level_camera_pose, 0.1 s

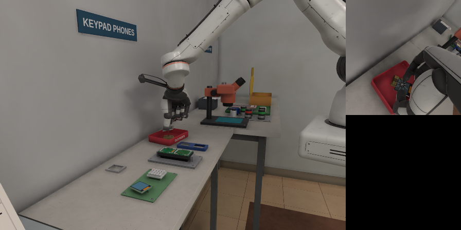R -25 257 910, -11 99 1, 13 0 99, 15, tips 24 40 155, 25 89 156, 9 63 89, -14 60 80, -31 60 72. Base. Camera 1070, 0 21 98, 100 2 0
R494564478489599501513500599015t500500500i500500500m500500500r500500500l500500500 B500500500

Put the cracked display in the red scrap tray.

R494566484491600501509500600000t501507497i501493497l501499500
